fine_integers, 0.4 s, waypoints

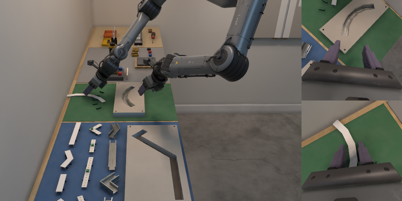R 569 -323 33, 52 -38 -76, -58 -82 1, 35. L 335 -48 137, 20 -61 -77, -95 -31 0, 60. Base. Camera 771 1261 845, -29 -83 -48, -95 32 2
56929,-32326,3257,26373,-8313,9606,3489,33495,-4822,13657,21279,-15433,7674,5991,0,0,0

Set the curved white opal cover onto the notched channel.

56945,-32391,2275,26366,-8308,9603,3489,33499,-4834,13664,21275,-15430,7674,5991,-5,10,-1
